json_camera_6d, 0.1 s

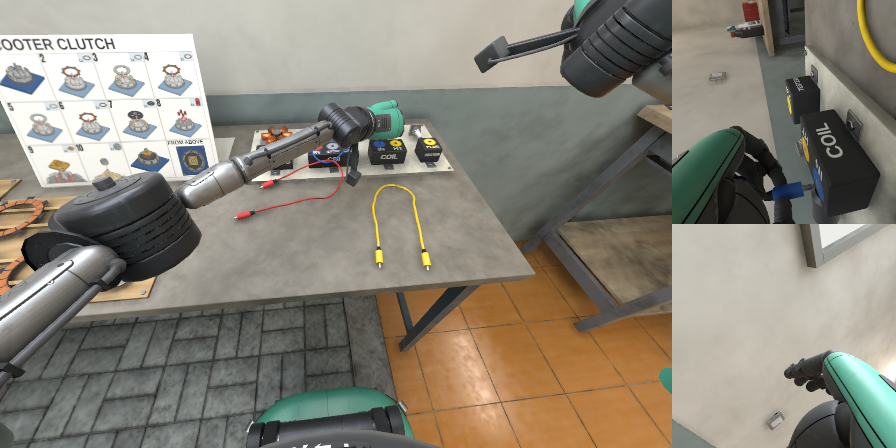R 347 -288 342, 57 -17 81, 5 -97 -24, 96, tips 15 -12 123, 21 106 124, 4 106 125, -13 107 122, -28 104 102. L 116 -240 611, 2 -35 94, -99 9 6, 1, tips 15 -35 106, 18 -57 108, 7 -45 62, -10 -43 56, -22 -42 51. Base. Head -6 42. Camera 405, 2 -63 -77
{"right": {"position": [0.347, -0.288, 0.342], "rotation": [-0.822, -0.175, 0.542, 0.050, -0.970, -0.236], "gripper": 0.096, "thumb": [0.015, -0.012, 0.123], "index": [0.021, 0.106, 0.124], "middle": [0.004, 0.106, 0.125], "ring": [-0.013, 0.107, 0.122], "little": [-0.028, 0.104, 0.102]}, "left": {"position": [0.116, -0.240, 0.611], "rotation": [0.104, 0.932, 0.347, -0.994, 0.090, 0.059], "gripper": 0.001, "thumb": [0.015, -0.035, 0.106], "index": [0.018, -0.057, 0.108], "middle": [0.007, -0.045, 0.062], "ring": [-0.010, -0.043, 0.056], "little": [-0.022, -0.042, 0.051]}, "base": [0.000, 0.000, 0.000], "head": [-0.103, 0.733]}

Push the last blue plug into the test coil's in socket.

{"right": {"position": [0.347, -0.288, 0.342], "rotation": [-0.822, -0.175, 0.542, 0.050, -0.970, -0.237], "gripper": 0.096, "thumb": [0.015, -0.012, 0.123], "index": [0.021, 0.106, 0.124], "middle": [0.004, 0.106, 0.125], "ring": [-0.013, 0.107, 0.122], "little": [-0.028, 0.104, 0.102]}, "left": {"position": [0.116, -0.240, 0.613], "rotation": [0.134, 0.930, 0.343, -0.990, 0.112, 0.085], "gripper": 0.000, "thumb": [0.015, -0.040, 0.103], "index": [0.020, -0.049, 0.103], "middle": [0.007, -0.045, 0.062], "ring": [-0.010, -0.043, 0.056], "little": [-0.021, -0.042, 0.051]}, "base": [0.000, 0.000, 0.000], "head": [-0.103, 0.733]}
